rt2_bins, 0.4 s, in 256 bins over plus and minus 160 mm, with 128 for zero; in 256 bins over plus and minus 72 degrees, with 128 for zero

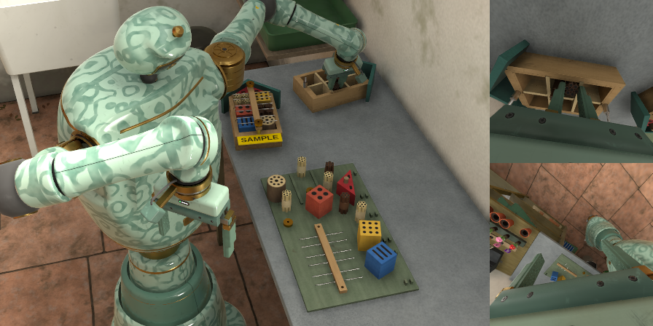R 440 -261 456, -1 0 -100, -96 -26 0, 110. L 95 731 72, -29 18 -94, -52 -85 -1, 24. Base. Camera 968 -748 1262, -48 57 -67, 77 64 -2

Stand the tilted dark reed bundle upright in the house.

0 128 128 128 128 128 128 0 128 129 129 127 127 128 209 128 128 128
